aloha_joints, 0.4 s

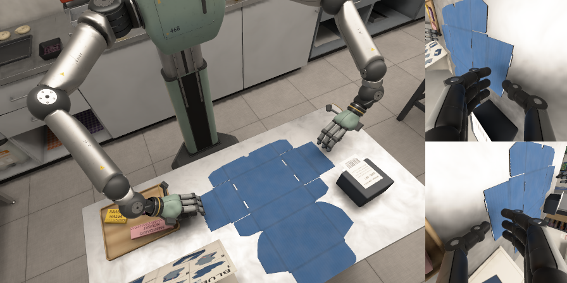R joints 80 49 -121 73 -19 37 46, 600 -241 36, 13 69 -71, 6 71 70, 20, tips 0 -20 145, 23 18 147, 0 18 147, -23 18 147. L joints 71 53 -103 63 -37 43 28, 601 311 45, 14 -71 -69, -5 70 -72, 20, tips 0 20 145, 23 -18 147, 0 -18 147, -23 -18 147. Torso joints 835. Base. Camera 962 -247 867, -58 18 -80, 43 90 -11
[1.247, 0.924, -1.795, 1.102, -0.651, 0.756, 0.486, 0.16, 0.000, 0.020, 0.145, 0.023, -0.018, 0.147, 0.000, -0.018, 0.147, -0.023, -0.018, 0.147, 1.399, 0.855, -2.106, 1.278, -0.327, 0.646, 0.799, 0.16, 0.000, -0.020, 0.145, 0.023, 0.018, 0.147, 0.000, 0.018, 0.147, -0.023, 0.018, 0.147, 0.835, 0.000, 0.000, 0.000]

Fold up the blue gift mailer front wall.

[1.188, 0.893, -1.781, 1.059, -0.609, 0.751, 0.487, 0.16, 0.000, 0.020, 0.145, 0.023, -0.018, 0.147, 0.000, -0.018, 0.147, -0.023, -0.018, 0.146, 1.347, 0.817, -2.090, 1.220, -0.298, 0.656, 0.797, 0.16, 0.000, -0.020, 0.144, 0.023, 0.018, 0.147, 0.000, 0.018, 0.147, -0.023, 0.018, 0.147, 0.834, 0.000, 0.000, 0.000]
